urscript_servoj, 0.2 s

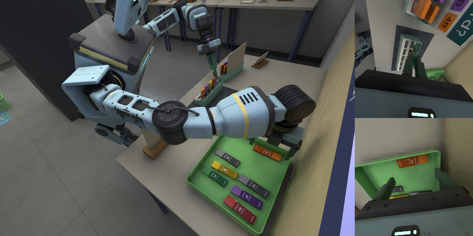R joints 121 32 -85 46 -94 95 -46, 673 -361 73, 0 0 -100, 86 -50 0, 103. L joints 138 44 -99 115 98 -63 -48, 501 106 134, 23 -37 -90, 83 -41 38, 8. Torso joints 366. Base. Camera 459 -692 582, -18 67 -72, 98 11 -13
servoj([2.1139, 0.5631, -1.4753, 0.8064, -1.6325, 1.6618, -0.8032]) # right
rq_move(16) # right
servoj([2.4145, 0.7707, -1.7270, 2.0114, 1.7059, -1.0916, -0.8308]) # left
rq_move(236) # left
set_torso([0.366])
set_base([0.000, 0.000, 0.0000])

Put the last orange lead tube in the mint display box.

servoj([2.1055, 0.5473, -1.4733, 0.7794, -1.6292, 1.6548, -0.8053]) # right
servoj([2.4087, 0.7737, -1.7321, 2.0174, 1.6925, -1.0858, -0.8178]) # left
rq_move(242) # left
set_base([0.000, 0.000, -0.0001])
